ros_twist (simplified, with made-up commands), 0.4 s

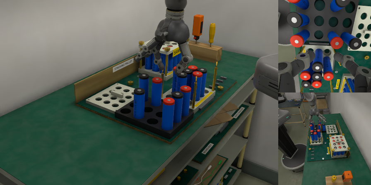R 467 220 190, 4 1 -100, 90 43 4, 44, tips 0 -35 176, 30 119 162, 0 32 178, -30 118 163. Base. Camera -393 843 623, 77 -45 -45, -50 -87 2

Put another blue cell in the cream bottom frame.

twist: {linear: {x: -0.034, y: 0.216, z: -0.007}, angular: {x: 0.01, y: 0.02, z: 1.09}}
gripper: {position: 0.045}
thumb: {thumb_x: 0.000, thumb_y: 0.000, thumb_z: 0.000}
index: {index_x: 0.000, index_y: 0.005, index_z: -0.003}
middle: {middle_x: 0.000, middle_y: 0.000, middle_z: 0.000}
ring: {ring_x: 0.000, ring_y: 0.010, ring_z: -0.007}
cmd_vel: {linear: {x: 0.000, y: 0.000}, angular: {z: 0.000}}
